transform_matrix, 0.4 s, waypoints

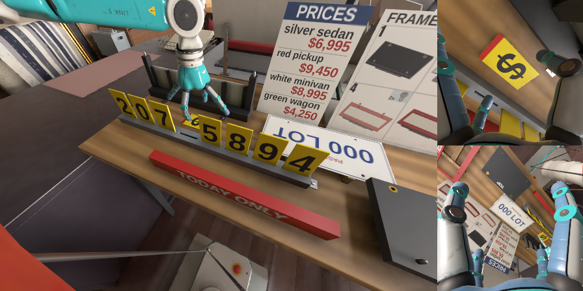R 329 -300 496, 0 0 -100, 0 100 0, 126, tips 0 -73 123, 72 0 123, 0 72 123, -72 0 123. L 456 241 60, 0 0 -100, 100 1 0, 85, tips 0 52 123, 96 0 109, 0 -46 123, -96 0 109. Base. Head 24 50. Camera 146 31 322, 59 26 -77, 41 -91 0
right matrix: -1.000 0.000 -0.001 0.329 0.000 1.000 0.000 -0.300 0.001 0.000 -1.000 0.496; gripper: 0.126; thumb: 0.000 -0.073 0.123; index: 0.072 0.000 0.123; middle: 0.000 0.072 0.123; ring: -0.072 0.000 0.123
left matrix: -0.012 1.000 -0.005 0.456 1.000 0.012 0.005 0.241 0.005 -0.005 -1.000 0.060; gripper: 0.085; thumb: 0.000 0.052 0.123; index: 0.096 0.000 0.109; middle: 0.000 -0.046 0.123; ring: -0.096 0.000 0.109
base: 0.000 0.000 0.000
head: 0.418 0.873

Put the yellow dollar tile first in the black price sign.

left matrix: -0.007 1.000 -0.003 0.456 1.000 0.007 0.005 0.241 0.005 -0.003 -1.000 0.055; gripper: 0.069; thumb: 0.000 0.043 0.122; middle: 0.000 -0.035 0.120; ring: -0.096 0.000 0.108
head: 0.408 0.860
